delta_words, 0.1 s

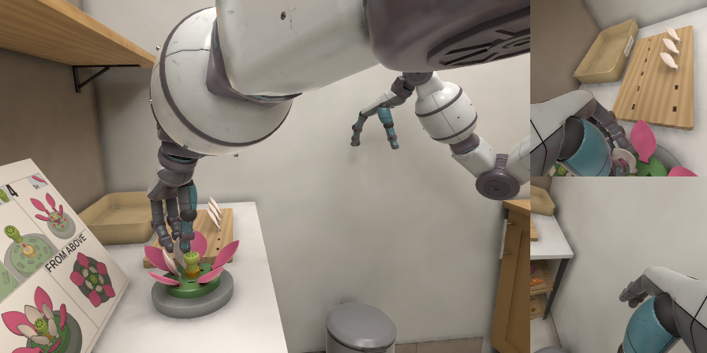R 353 129 1072, 0 100 0, -66 0 75, 119, tips 21 -14 152, 30 130 154, 6 130 155. L -172 256 593, 9 99 -11, 73 -14 -67, 14, tips 21 -41 153, 34 -75 154, 9 -75 154. Base. Camera 1151, -1 21 98, 100 2 0

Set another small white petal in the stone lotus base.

R right 0 tipaway 0t500500500 L left 2 up 8 away 2 open 1t500501500i500499500m500498500 B500500500
